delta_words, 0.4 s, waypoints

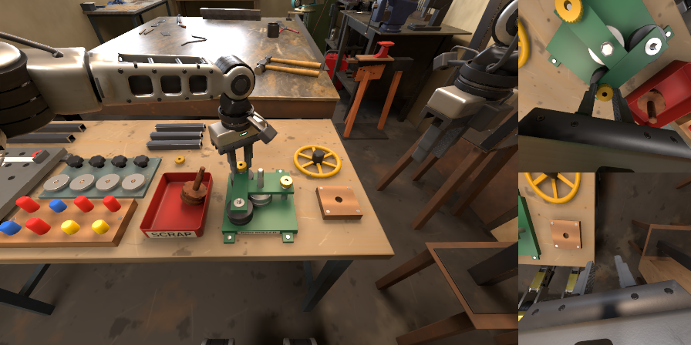R 324 251 298, 0 100 0, 96 0 29, 36. L -45 348 365, 0 100 0, -84 0 -54, 29. Base. Head 0 46. Camera 1233, 0 72 70, 100 0 0

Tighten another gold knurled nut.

R down 1 L right 1 cw 56 close 13 B500500500 E500499
